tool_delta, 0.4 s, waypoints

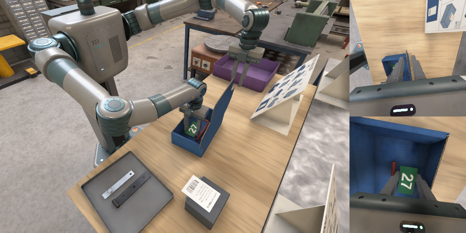R 84 677 590, 0 100 0, -85 0 52, 54. L 278 451 680, -1 100 1, 85 2 -53, 26. Base. Camera 694, 0 70 71, 100 1 0

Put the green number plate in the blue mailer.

R502500500500500500490 L500500500 B500500500
